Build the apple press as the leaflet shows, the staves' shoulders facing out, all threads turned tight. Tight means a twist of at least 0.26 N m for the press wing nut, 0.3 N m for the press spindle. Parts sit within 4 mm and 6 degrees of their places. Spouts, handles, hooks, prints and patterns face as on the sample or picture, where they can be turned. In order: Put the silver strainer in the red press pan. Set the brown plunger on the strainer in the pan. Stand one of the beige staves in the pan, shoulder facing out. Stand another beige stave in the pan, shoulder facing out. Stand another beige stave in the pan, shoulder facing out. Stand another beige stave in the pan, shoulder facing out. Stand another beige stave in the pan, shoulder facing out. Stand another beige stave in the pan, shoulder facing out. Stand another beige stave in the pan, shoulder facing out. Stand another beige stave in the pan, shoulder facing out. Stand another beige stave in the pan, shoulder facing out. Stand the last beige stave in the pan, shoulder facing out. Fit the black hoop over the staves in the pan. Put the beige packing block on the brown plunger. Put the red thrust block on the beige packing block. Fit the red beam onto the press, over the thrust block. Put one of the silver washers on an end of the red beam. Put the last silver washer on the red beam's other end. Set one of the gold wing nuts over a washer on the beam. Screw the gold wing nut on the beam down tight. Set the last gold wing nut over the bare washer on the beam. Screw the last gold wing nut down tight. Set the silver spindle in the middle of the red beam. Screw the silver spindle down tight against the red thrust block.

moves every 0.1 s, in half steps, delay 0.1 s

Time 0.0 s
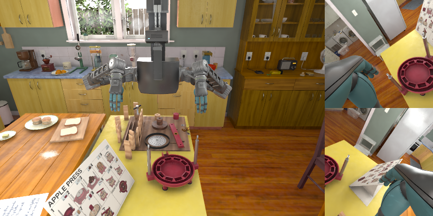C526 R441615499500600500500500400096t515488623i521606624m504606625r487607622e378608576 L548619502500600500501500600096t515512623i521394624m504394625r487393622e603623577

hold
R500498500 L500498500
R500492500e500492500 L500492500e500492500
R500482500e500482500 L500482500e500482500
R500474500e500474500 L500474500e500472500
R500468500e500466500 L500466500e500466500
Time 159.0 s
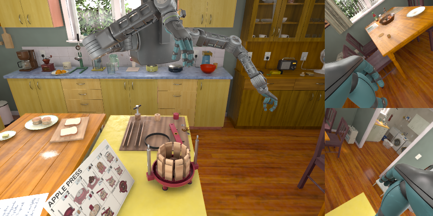C526 R519542443500600500548500412096t515488623i521606624m504606625r487607622e427534480 L682653562500600498400500504023t515472624i523435625m506435625r490460566e628555635

hold
hold
hold
E493502
E478507
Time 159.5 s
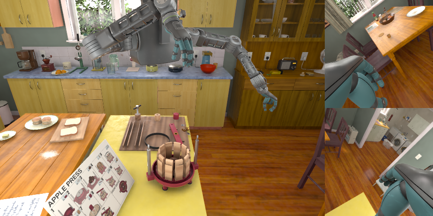C526 R519542443500600500548500412096t515488623i521606624m504606625r487607622e427534480 L682653561500600498400500504023t515472624i523435625m506435625r490460566e628555635

E463511
E461511
hold
hold
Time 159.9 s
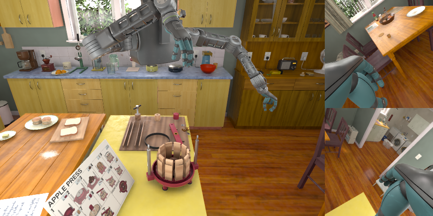C526 R519542443500600500548500412096t515488623i521606624m504606625r487607622e427534480 L682653561500600498400500504023t515472624i523435625m506435625r490460566e628555635

hold
hold
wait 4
Ri501500500r500494501
Ri502500500m501500500r500467498
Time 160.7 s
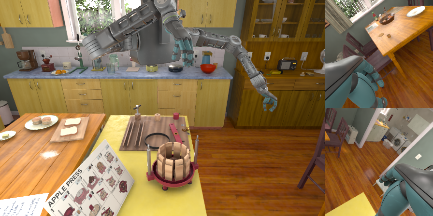C526 R519542443500600500548500412096t515488623i521606624m504606625r487606622e427534480 L682653562500600498400500504023t515472624i523435625m506435625r490460566e628555635

Rm502500500r502439474
Ri502500500m502500500r502446453
Rr504473451
Rr501494474
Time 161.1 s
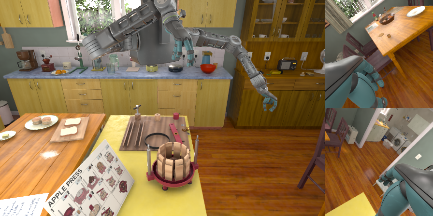C526 R519542443500600500548500412096t515488623i524605624m506606625r490542585e427534480 L682653562500600498400500504023t515472624i523435625m506435625r490460566e628555635

hold
Rr500500496
Rr500500496
R503502503502500499500
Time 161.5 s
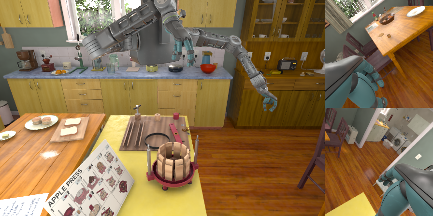C526 R519542443500600500548500412096t515488623i524605624m506606625r490540568e427534480 L682653562500600498400500504023t515472624i523435625m506435625r490460566e628555635

R508508507506498495500
R515514513509498490500
R521516519513498485500
R526520526518496480500
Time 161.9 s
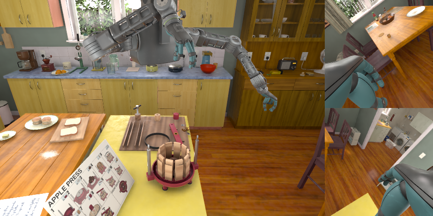C526 R521544445505600505549502413096t515488623i524605624m506606625r490540566e427536480 L682653562500600498400500504023t515472624i523435625m506435625r490460566e628555635

R530524532523496478500
R534524539528496475500
R539522545534496470500
R539518551541498466500
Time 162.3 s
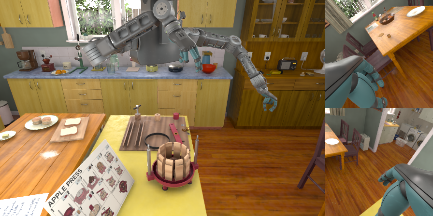C526 R529549454522595524552509415096t515488623i524605624m506606625r490540566e426541480 L682653562500600498400500504023t515472624i523435625m506435625r490460566e628555635

R540514556546500464500
R537506557553502464500
R533496558558504461500
R528486554565506459500
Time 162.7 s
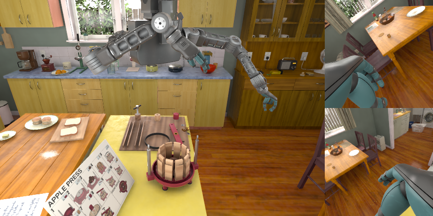C526 R538550467545571554556524421096t515488623i524605624m506606625r490540566e425551481 L682653562500600498400500504023t515472624i523435625m506435625r490460566e628555635

R521478550571508459500e478552516
R511468539577510460500
R501458525583512460500
R493454510589514462500
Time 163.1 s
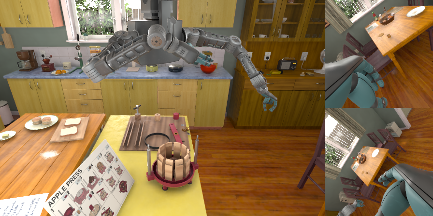C526 R542542477564519575562545436096t515488623i524605624m506606625r490540566e421562485 L682653561500600498400500504023t515472624i523435625m506435625r490460566e628555635

R481452492592516463500
R469454472596516464500
R457462454601514463500e467552540
R448474436605514464500
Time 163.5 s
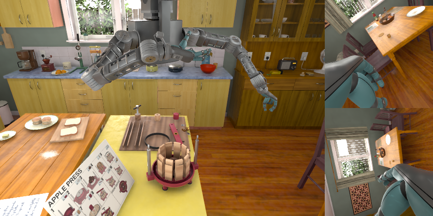C526 R538529473568452555571562467096t515488623i524605624m506606625r490540566e415575492 L682653561500600498400500504023t515472624i523435625m506435625r490460566e628555635

R438490421608514468500
R431508410607514469500
R422528404607514469500
R417552402610514468500
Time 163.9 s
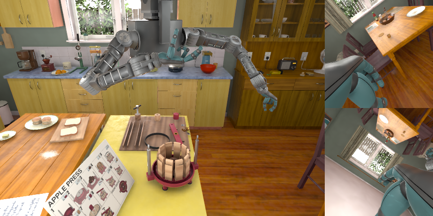C526 R523527454554416492584553506096t515488623i524605624m506606625r490540566e407585502 L682653562500600498400500504023t515472624i523435625m506435625r490460566e628555635

R415572408607516469500
R412592417605516469500
R410606429603516468500
R414620445603516470500
